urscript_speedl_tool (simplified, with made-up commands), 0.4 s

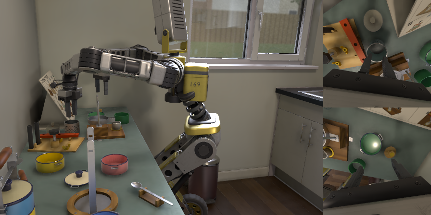R -331 303 1515, 0 100 0, -67 0 75, 80. L -417 360 1240, 0 100 0, 40 -1 92, 30. Base. Camera 465, 1 25 97, 100 -3 0

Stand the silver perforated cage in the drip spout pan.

right: speedl(in_tool([0.000, 0.000, 0.000, 0.00, 0.00, 0.00]), a=5)
right: rq_move(70)
left: speedl(in_tool([0.003, -0.003, 0.015, 0.00, 0.00, -0.07]), a=5)
left: rq_move(185)
set_base([0.000, 0.000, 0.000])
